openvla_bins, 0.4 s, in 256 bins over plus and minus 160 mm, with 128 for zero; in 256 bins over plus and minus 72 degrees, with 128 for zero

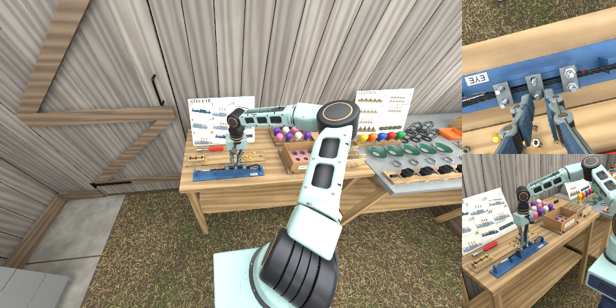R 24 43 846, 0 68 73, -99 9 -9, 18. Base. Camera 725, 0 -69 -73

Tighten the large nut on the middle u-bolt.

124 130 126 128 72 69 33 128 128 128
